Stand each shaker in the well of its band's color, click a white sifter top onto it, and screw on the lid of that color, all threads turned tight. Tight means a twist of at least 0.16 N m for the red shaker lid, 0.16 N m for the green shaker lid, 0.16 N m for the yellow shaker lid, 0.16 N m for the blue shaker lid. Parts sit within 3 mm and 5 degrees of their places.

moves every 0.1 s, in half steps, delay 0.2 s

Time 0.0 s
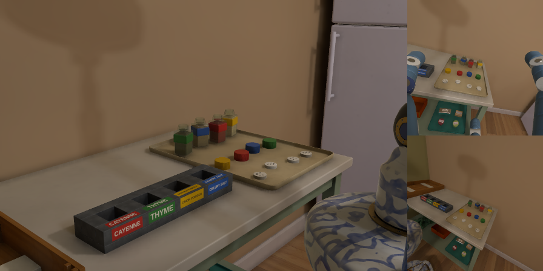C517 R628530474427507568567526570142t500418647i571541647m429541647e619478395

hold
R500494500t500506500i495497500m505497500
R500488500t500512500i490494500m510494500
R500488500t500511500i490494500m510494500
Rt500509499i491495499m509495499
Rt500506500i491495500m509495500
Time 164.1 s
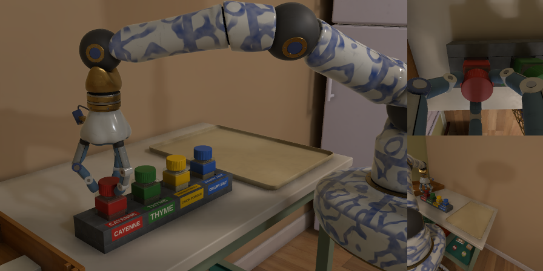C517 R456587442500600500595500530041t500474646i526515646m475515646e537514441

R500500500i504503500
Rt500495500i504503500
R500500500500498500500i501501500
R500500500500480500500m499500500
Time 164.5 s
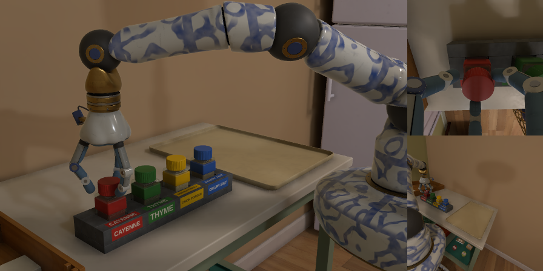C517 R456588442500600500596500530052t500467646i530517646m471517646e537514441

R501498502500456500500
R501498504500430500500
R501498504502408499500
R501498504502398499500
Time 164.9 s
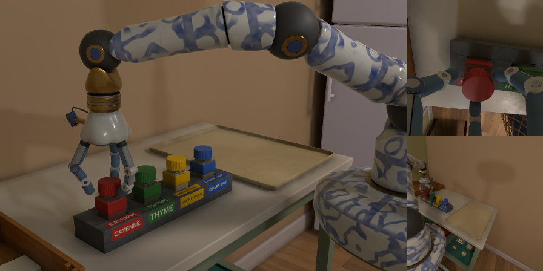C517 R456588442500600500586500551055t500465646i531518646m470517646e537514441

R501498502501396497500
R501498504501396497500
R501498504502396499500
R501498504502396499500
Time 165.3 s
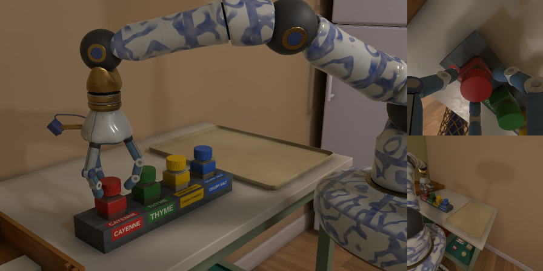C517 R456587443500600500527500596055t500465646i531518646m470517646e537512445

R501500502502394499500
R499500503499394498500e499498511
R500498500501396497500
R500500500502396499500
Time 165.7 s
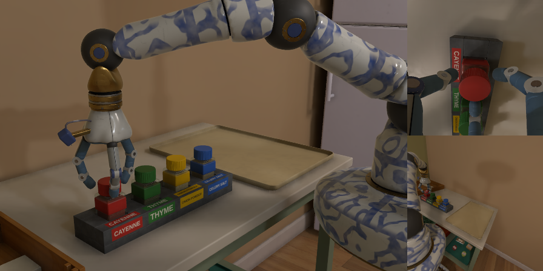C517 R456587443500600500450499586055t500465646i531518646m470517646e537510448

R501500502502396499500
R501500502501396497500
R500500500501394497500
R500500500501394497500
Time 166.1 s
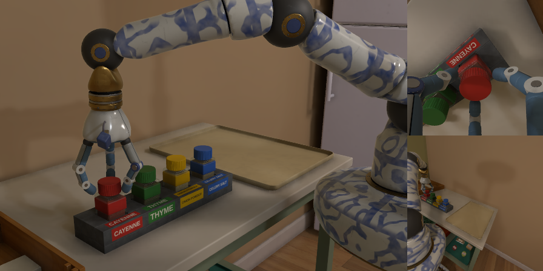C517 R456587443500600500403499525055t500465646i531518646m470517646e537510451

R501498502502396499500
R501500502502396499500
R500500500501396497500
R500500500501396497500
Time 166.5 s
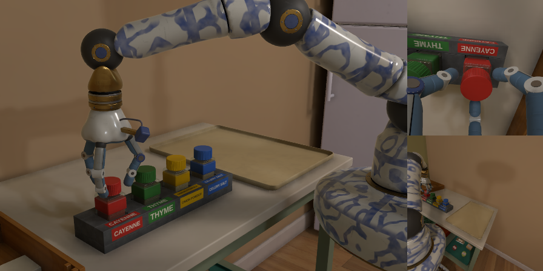C517 R456587443500600500414500448055t500465646i531518646m470517646e536509454

R500500500502398499500t500501500i499499500m501500500
R501498502502416499500t500504500i496498500m503498500
R500500500502438499500
R500500500500466500500t500504500i496498500m503498500
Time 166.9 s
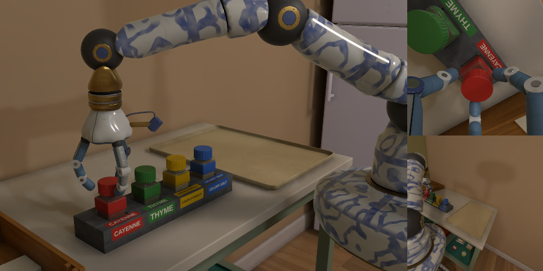C517 R456587443500600500474500403054t500466646i531518646m470517646e536509458

Rt500504500i496498500m503499500
R500498500500520500500t500504500i496498500m503499500
R500500500500546500500t500504500i496498500m503498500
R500500500498574501500t500504500i501500500m503498500
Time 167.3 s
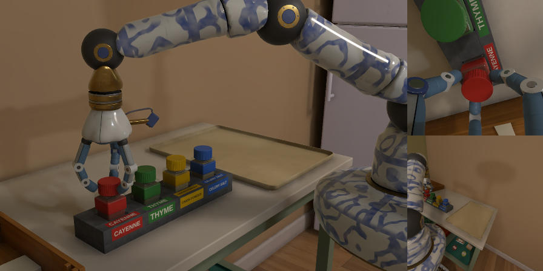C517 R456587443499600500496500400045t500470646i526516646m473515646e535509459

R500500500498598501500t500504500m499500500
R500500500498608501500t500501500i496499499m502499500
R499500498499608503500t500503498i489496497m506496498
R500500500499608503500t500506497i485493495m510494496
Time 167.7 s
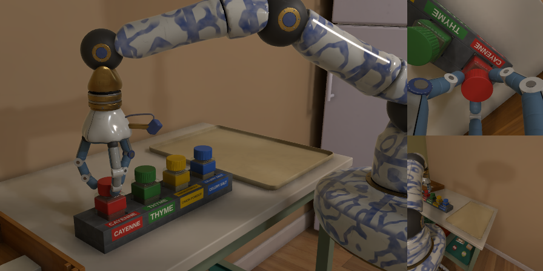C517 R456587443500600500437501422041t500475647i527514647m475515646e535510457

R500500500499610503500t500507497i486494495m510495496
R500500500498610501500
R500500500498610501500i488495496e503506478
R500500500499610503500
